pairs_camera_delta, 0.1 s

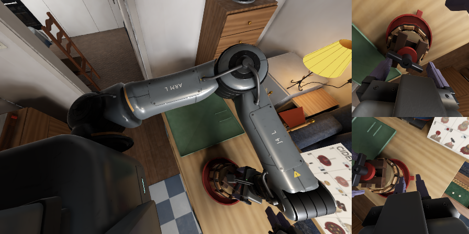R 384 379 455, 26 -15 95, 90 38 -19, 30. L 269 283 501, 0 44 90, -41 82 -40, 94. Base. Camera 823, 0 -44 -90

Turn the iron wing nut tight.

R: position x=+1 y=+0 z=+0 | L: position x=+32 y=+20 z=-10 rotation rx=+0.0 ry=-1.3 rz=-2.7 grip=+1 | base forward=+0 left=+0 turn_left=+0.0
